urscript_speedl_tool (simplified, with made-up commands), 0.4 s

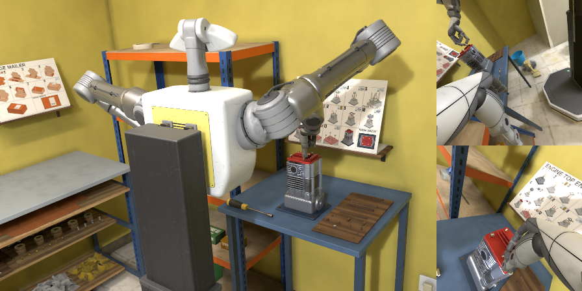R 294 567 1529, -6 100 6, 19 -5 98, 0, tips 18 42 123, 19 61 125, 7 48 71, -11 46 63. L -192 701 1605, 0 100 0, -93 0 36, 74, tips 9 10 133, 16 -112 134, 6 -47 81, -11 -43 72. Base. Camera 817, -2 31 95, 100 8 0

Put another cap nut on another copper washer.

right: speedl(in_tool([-0.001, -0.002, 0.011, 0.00, 0.00, 0.02]), a=5)
right: rq_move(255)
right: set_thumb([0.000, 0.000, 0.000])
right: set_index([0.000, 0.000, 0.000])
right: set_middle([0.000, 0.000, 0.000])
right: set_ring([0.000, 0.000, 0.000])
left: speedl(in_tool([0.000, 0.000, 0.000, 0.00, 0.00, 0.00]), a=5)
left: rq_move(73)
left: set_thumb([0.000, 0.000, 0.000])
left: set_index([0.000, 0.000, 0.000])
left: set_middle([0.000, 0.000, 0.000])
left: set_ring([0.000, 0.000, 0.000])
set_base([0.000, 0.000, 0.000])
